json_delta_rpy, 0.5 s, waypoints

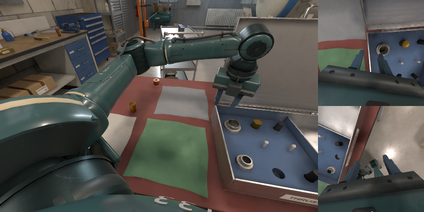R 359 -257 170, 17 -6 -98, -35 -94 -1, 68. L 504 130 132, 17 6 -98, 27 -96 -1, 41. Base. Head 43 40. Camera 92 58 416, 56 52 -64, 68 -73 0

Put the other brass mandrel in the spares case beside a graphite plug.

{"right": {"position": {"x": -0.3, "y": 0.0, "z": -0.1}, "rotation": {"roll": -0.1, "pitch": 0.0, "yaw": 0.0}}, "left": {"position": {"x": -103.1, "y": 177.9, "z": -0.8}, "rotation": {"roll": -0.2, "pitch": 0.5, "yaw": 8.6}}, "base": {"forward": -0.1, "left": 0.1, "turn_left": 0.0}, "head": {"pan": -0.1, "tilt": 0.0}}
